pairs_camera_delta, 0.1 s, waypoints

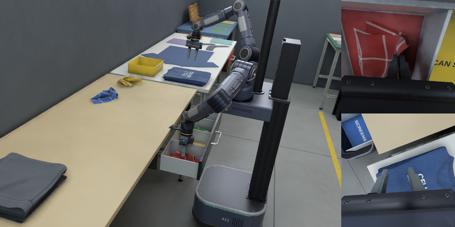R 152 -404 2378, -17 95 28, -85 -29 45, 42. L 74 230 1853, -11 93 34, 29 -30 91, 3. Base. Camera 1633, 8 -90 -42

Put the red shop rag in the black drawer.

R: position x=+0 y=+0 z=+0 rotation rx=-0.1 ry=+0.0 rz=+0.0 | L: position x=+0 y=-1 z=+0 rotation rx=+0.0 ry=+0.1 rz=+0.0 grip=+11 | base forward=-1 left=+0 turn_left=+0.0
